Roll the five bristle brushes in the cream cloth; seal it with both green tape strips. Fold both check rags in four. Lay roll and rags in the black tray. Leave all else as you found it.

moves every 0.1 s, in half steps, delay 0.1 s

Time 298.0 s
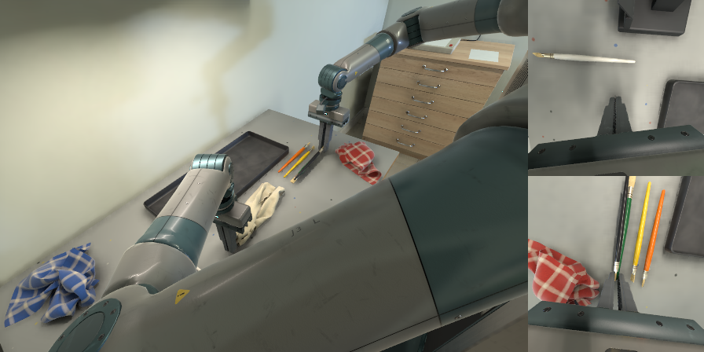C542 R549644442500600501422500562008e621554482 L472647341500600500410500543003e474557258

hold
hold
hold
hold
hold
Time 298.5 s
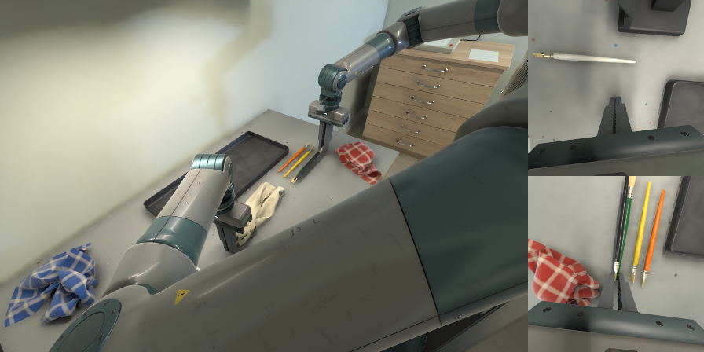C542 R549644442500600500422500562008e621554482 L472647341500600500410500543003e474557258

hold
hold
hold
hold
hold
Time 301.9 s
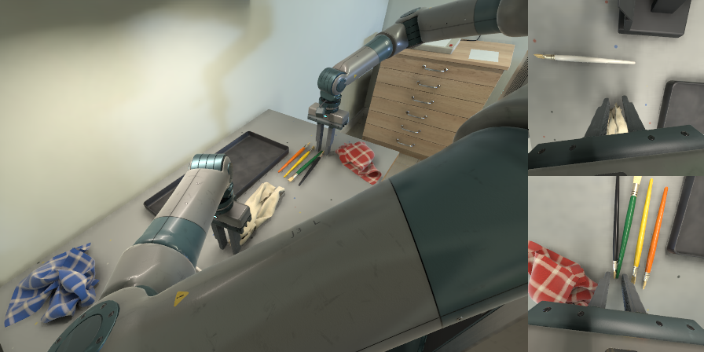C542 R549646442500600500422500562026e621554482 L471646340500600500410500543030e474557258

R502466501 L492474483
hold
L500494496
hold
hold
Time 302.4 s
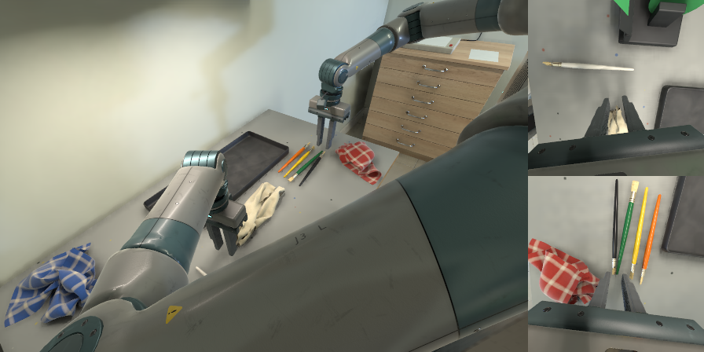C542 R549640442500600500422500562026e621551483 L470642337500600500410500543030e474554255

R502496496 L503498499500500500505
R494490489500498500500 L502496496
R482482477500496500500 L501492494
R460472457500492500500 L497486488
R443464436500490500500 L495482482500500500505
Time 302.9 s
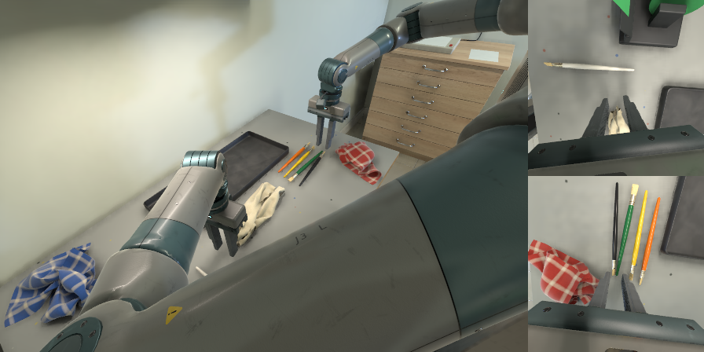C542 R548639441500600500421500562026e619551483 L470641336500600500410500543035e474554254

R428464419500488500500 L493478480
R419468411500488500500 L494476478500500500505
R416474407500486500500 L492476477
R413480408500486500500e386498446 L493476475500500500504
R417486410499486502500 L494478478
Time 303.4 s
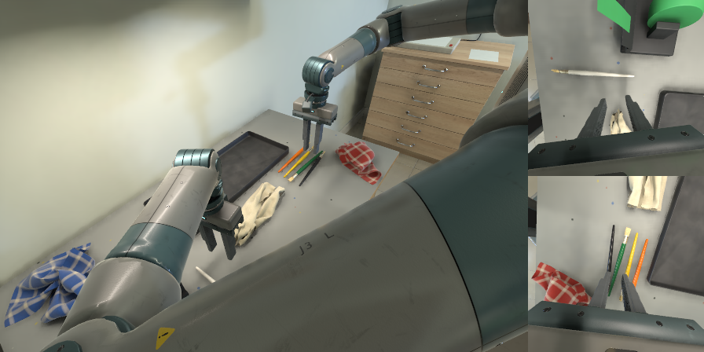C542 R533632424500600500416500555026e599551476 L468637332500600500410500543045e474551250

R421490416499486502500 L494478478
R437494434499488502500 L496482483
R457494453 L498486488
R479496478
R493498491 L503494499500500500504
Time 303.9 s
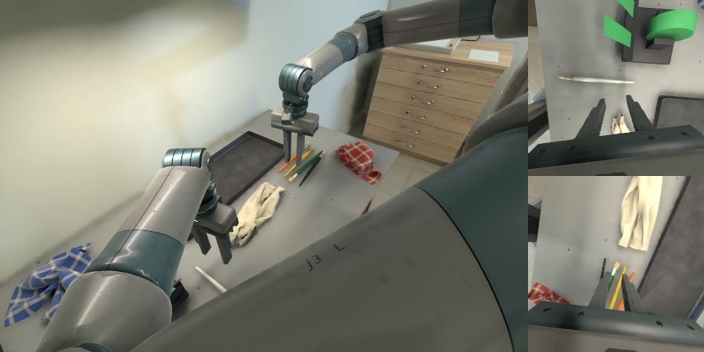C542 R517631407500600500412500547026e580551464 L467634328500600500410500543049e475548245

hold
hold
hold
R503498499500498500500
L503498499
L503498499499500502503
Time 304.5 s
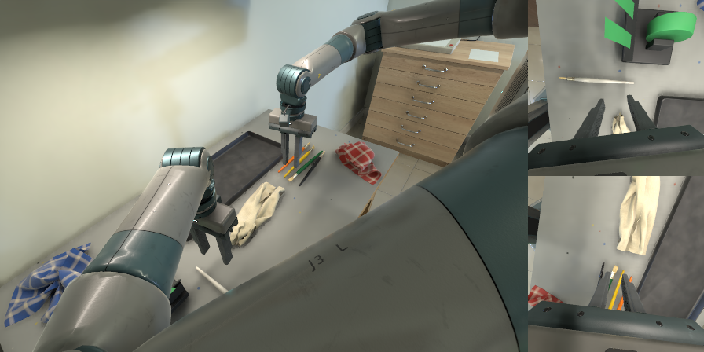C542 R516631406500600500411500546026e579552463 L467633328500600500410500543053e475548245

hold
L504498502500500500496
hold
L502498501
R502498501
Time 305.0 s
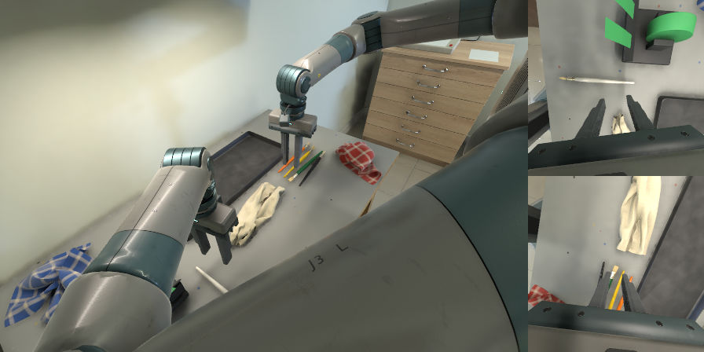C542 R516631406500600500411500546026e579552463 L467633328500600500410500543050e475548245

R498500499500496500500
R493500495500490500500
R487504490500478500500
R480506485500468500503
R473508482500462500500
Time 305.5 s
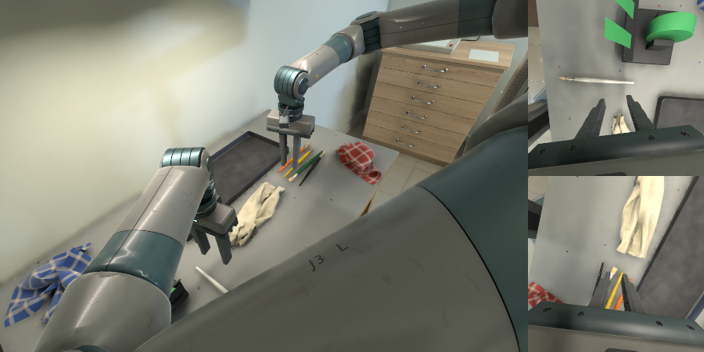C542 R514631405500600500408500538026e578551462 L467633328500600500410500543050e475548245

R470508478499458502496
R470510478499458502500
R472510479499456502496
R471512481500458500500
R472514479500458500500
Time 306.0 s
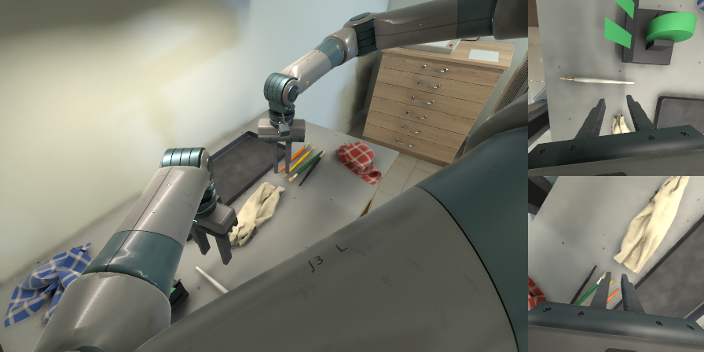C542 R508634401500600500400500508023e572551457 L467633328500600500410500543050e475548245

R474518480500458500500
R476524481501458503500
R480540485501462503500
R484552487499466502500
R491552492500478500500
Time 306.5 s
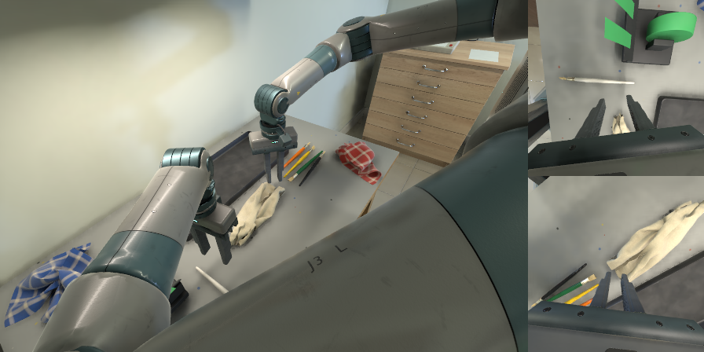C542 R502640396500600500403500477023e566552450 L467633328500600500410500543050e475548245

R495540496
R501522498
hold
R502500501
hold
hold
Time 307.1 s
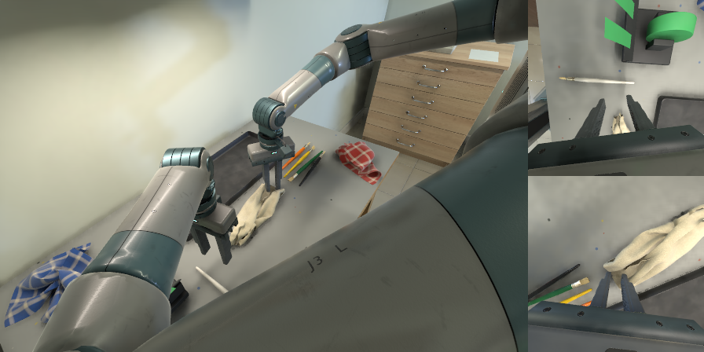C542 R501647396500600500405500470023e565556447 L467633328500600500410500543050e475548245

hold
R502498501500500500494
R500498500500500500490
R498498499
R496498498499500502495
R496498498
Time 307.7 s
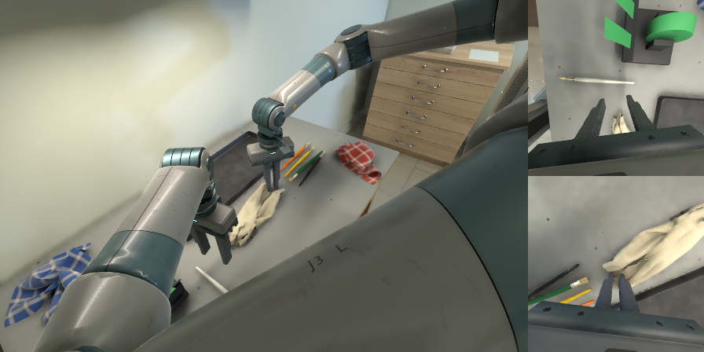C542 R500647395500600500405500470007e565556446 L467633328500600500410500543050e475548245

R496498498499500502497
R496498498
R496498498500500500506
hold
R501498498500500500497
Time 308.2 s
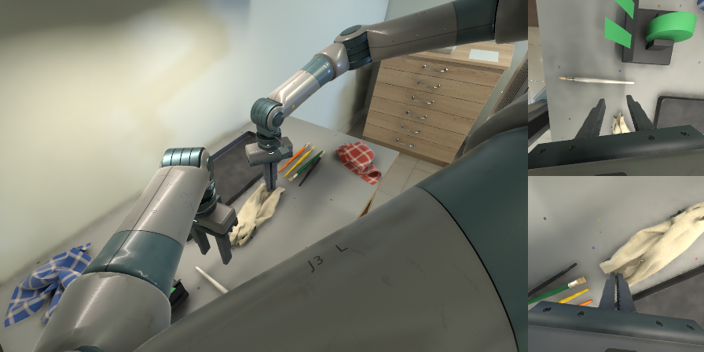C542 R499647395500600500405500470005e564556446 L467633328500600500410500543050e475548245

hold
R503498499500500500506
hold
hold
hold
hold
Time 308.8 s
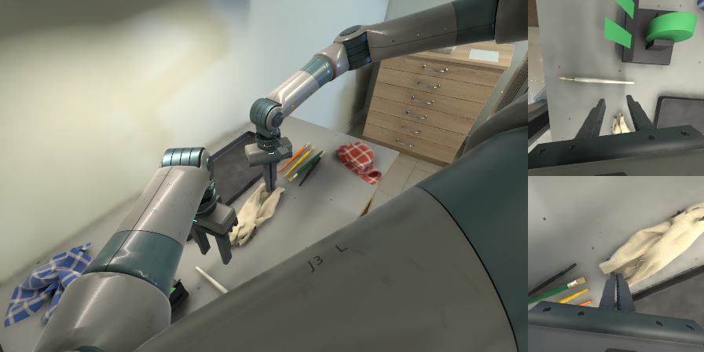C542 R499647395500600500405500470005e564556445 L467633328500600500410500543050e475548245

R502496501500500500497
hold
R502498501500500500505
hold
R504498502
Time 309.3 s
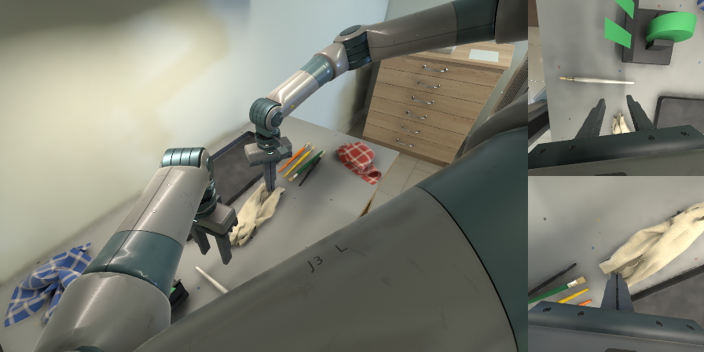C542 R499647395500600500405500470003e564556445 L467633328500600500410500543050e475548245

R504498502501500503495
hold
hold
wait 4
R502492501
R502484501
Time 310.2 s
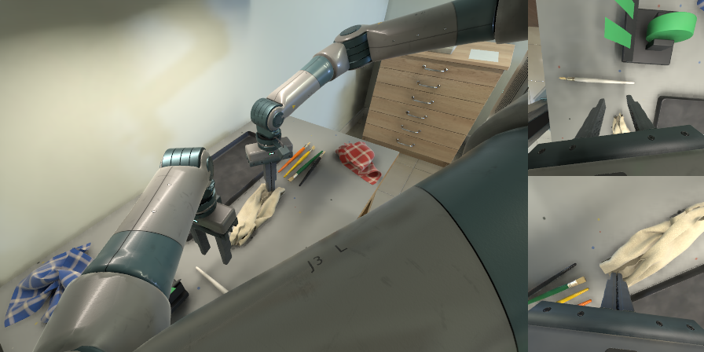C542 R499647395499600500405499470001e564556446 L467633328500600500410500543050e475548245

R502470501500504500500
R504458502498506499500
R503450503498508499500
R502448505501508498500
R502448505501508498500
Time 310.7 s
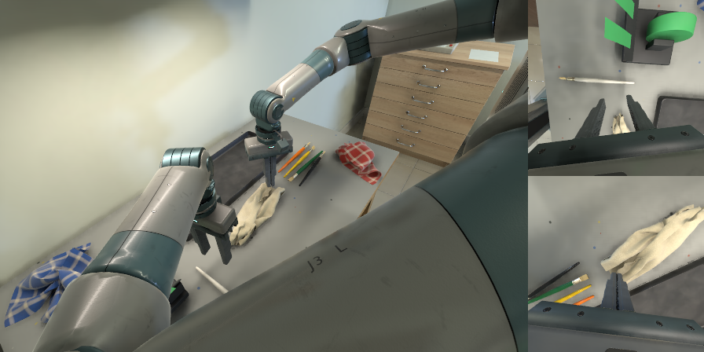C542 R499641395499600500404499473001e564553447 L467633328500600500410500543050e475548245

R501450503500508500500
R503460503500506500500
R504470502500504500500
R504484502
hold
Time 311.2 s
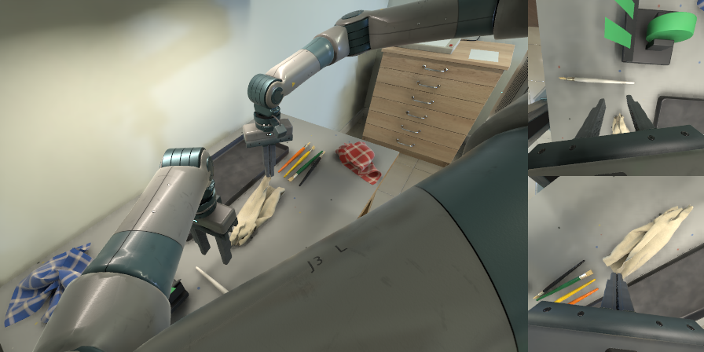C542 R499631396500600500403500478001e564548449 L467633328500600500410500543050e475548245

hold
hold
hold
R503490497501500503500 L504494500502500501500
R502478494502500505500 L507490499505500498503
R501458487505500509500 L510486498512500497500
